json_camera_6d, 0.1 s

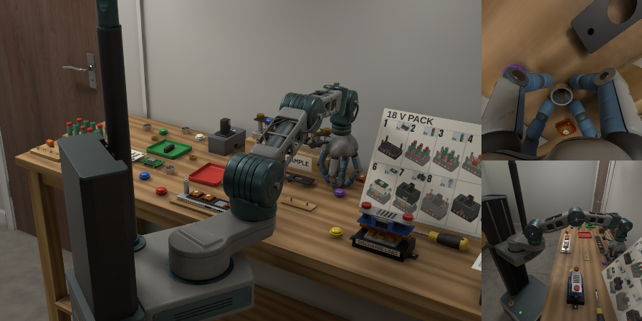R 306 61 1998, 0 92 40, 45 -36 82, 42, tips 0 -31 157, 30 0 156, 0 30 156, -30 0 156. Base. Camera 875, 0 -92 -40
{"arm": {"position": [0.306, 0.061, 1.998], "rotation": [-0.892, -0.176, 0.415, 0.451, -0.357, 0.818], "gripper": 0.042, "thumb": [0.000, -0.031, 0.157], "index": [0.030, 0.000, 0.156], "middle": [0.000, 0.030, 0.156], "ring": [-0.030, 0.000, 0.156]}, "base": [0.000, 0.000, 0.000]}

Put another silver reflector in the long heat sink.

{"arm": {"position": [0.306, 0.061, 1.998], "rotation": [-0.892, -0.177, 0.415, 0.451, -0.357, 0.818], "gripper": 0.036, "thumb": [0.000, -0.027, 0.157], "index": [0.028, 0.000, 0.158], "middle": [0.000, 0.028, 0.158], "ring": [-0.028, 0.000, 0.158]}, "base": [0.000, 0.000, 0.000]}
